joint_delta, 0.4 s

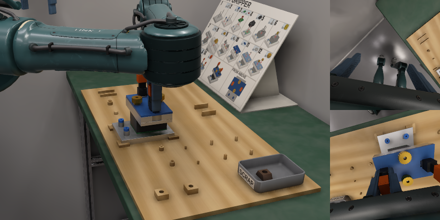R joints 94 71 -92 116 -89 90 -100, 395 -319 105, 1 0 -100, 58 82 0, 17. L joints 116 35 -98 87 -70 98 -128, 489 170 254, 0 0 -100, 0 -100 0, 110. Torso joints 328. Base. Camera -336 -853 484, 75 52 -40, 57 -82 1

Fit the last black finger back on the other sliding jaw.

R502500503501503504500493 L501500500500500501500500 B500500500
